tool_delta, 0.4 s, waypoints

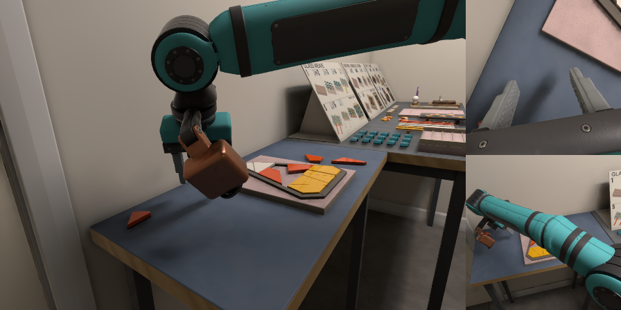R -64 176 467, -2 92 38, 100 0 5, 64. Camera 229, -1 29 96, 100 4 0

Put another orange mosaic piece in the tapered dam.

R450396486505502489500
